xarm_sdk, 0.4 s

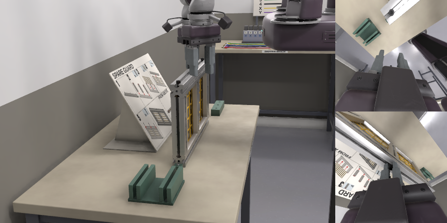R 380 3 273, 0 0 -100, -76 66 0, 12. L 303 264 308, 0 0 -100, -73 -68 0, 40. Base. Camera 99 1432 537, 24 -93 -28, -97 -24 -3
right.set_servo_cartesian([380.0, 3.0, 273.4, -179.8, 0.1, -131.0])
right.set_gripper_position(108)
left.set_servo_cartesian([302.9, 263.8, 307.9, 180.0, -0.1, -46.9])
left.set_gripper_position(359)
base.move(0.0, 0.0, 0.0)

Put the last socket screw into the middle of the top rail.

right.set_servo_cartesian([379.9, 3.7, 273.6, -179.8, -0.2, -134.7])
right.set_gripper_position(0)
left.set_servo_cartesian([303.1, 264.0, 307.9, 180.0, -0.2, -47.0])
base.move(-0.2, -0.1, 0.0)
